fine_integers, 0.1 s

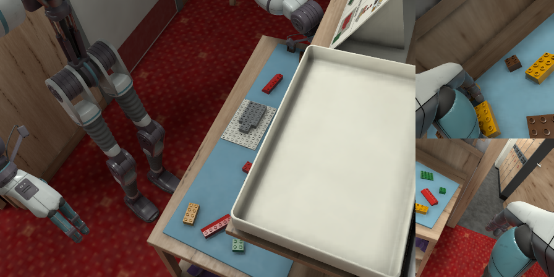R 428 -435 249, 1 1 -100, 100 1 1, 119, tips 21 -14 152, 30 130 154, 6 130 155. L 668 498 33, 1 0 -100, -100 4 -1, 51, tips 22 -9 153, 21 -107 155, 9 -55 92. Base. Camera 1048 -470 1096, -44 40 -80, 78 62 -12
42788,-43550,24863,22069,22340,134,11900,2135,-1351,15193,2992,12960,15360,577,13027,15451,66832,49762,3268,-21734,22618,-132,5135,2172,-912,15292,2147,-10709,15460,864,-5466,9233,0,0,0

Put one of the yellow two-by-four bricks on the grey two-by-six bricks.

42795,-43553,24840,22072,22342,130,11900,2126,-1344,15195,2996,12954,15362,572,13023,15453,66844,49754,3264,-21731,22615,-133,5016,2169,-1152,15291,2146,-10511,15461,865,-5479,9191,-3,-5,-1
